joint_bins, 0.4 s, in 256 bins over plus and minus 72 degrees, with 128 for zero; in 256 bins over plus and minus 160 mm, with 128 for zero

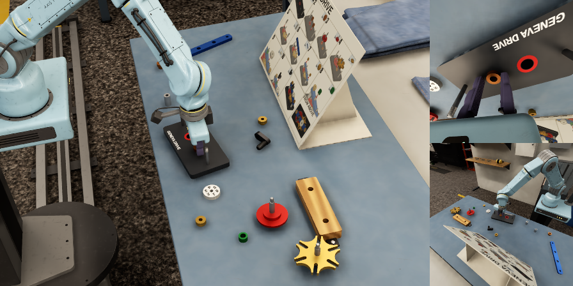R joints 23 47 -20 95 9 50 -67, 504 -331 33, 0 0 -100, 0 100 0, 31. Torso joints 535. Camera 377 -1511 1064, 11 74 -66, 98 -21 -7

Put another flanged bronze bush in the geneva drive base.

116 115 121 136 124 136 131 108 128
